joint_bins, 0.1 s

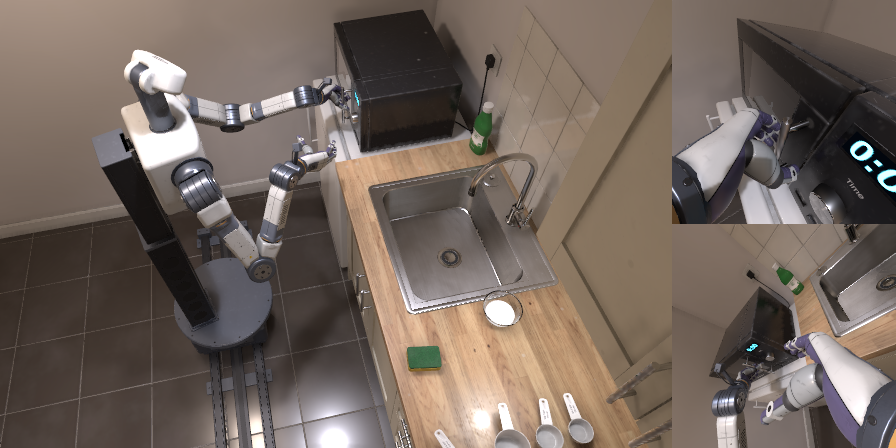R joints 12 18 -2 142 -144 77 -80, 484 -116 244, 39 91 -16, 85 -42 -30, 96, tips 15 -12 123, 21 106 124, 4 106 125, -13 107 122, -28 104 102. L joints 42 12 -33 87 -10 -77 108, 736 143 102, 64 -35 -68, -48 -88 0, 45, tips 15 -17 124, 20 -76 125, 4 -77 125, -12 -78 122, -27 -80 109. Torso joints 749. Base. Camera 11 -1254 1497, 24 53 -82, 89 -46 -3

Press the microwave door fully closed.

128 128 128 128 128 128 128 255 128 128 128 128 128 128 128 128 128 128 128 128 128 128 128 127 129 128 130 128 127 128 121 128 128 128 128 128 128 128 128 128 128 128 128 128 128 128 128 128 128 128
